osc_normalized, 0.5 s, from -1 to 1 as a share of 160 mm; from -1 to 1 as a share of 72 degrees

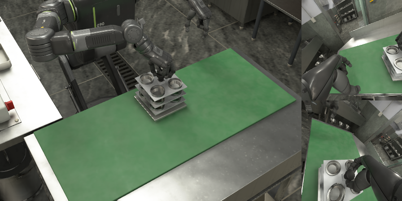R 489 13 174, 0 0 -100, 65 76 0, 29, tips 15 25 124, 24 70 125, 6 69 125, -10 40 64, -21 39 58. L 399 246 223, 7 -19 -98, -94 -34 0, 44, tips 15 -6 124, 15 -87 125, 6 -43 74, -10 -40 66, -21 -38 59. Base. Camera 1326 -574 1079, -58 38 -72, 54 84 1

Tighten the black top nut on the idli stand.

[-0.007, 0.002, -0.004, -0.002, 0.004, -0.537, 0.72, 0.000, 0.000, 0.000, 0.000, -0.011, -0.001, 0.000, 0.000, 0.000, 0.001, 0.000, -0.029, -0.003, 0.005, -0.020, 0.000, 0.000, 0.000, 0.000, 0.000, 0.000, 0.09, 0.000, 0.000, 0.000, 0.000, 0.000, 0.000, 0.000, 0.000, 0.000, 0.000, 0.000, 0.000, 0.000, 0.000, 0.000, 0.000, 0.000, 0.000]
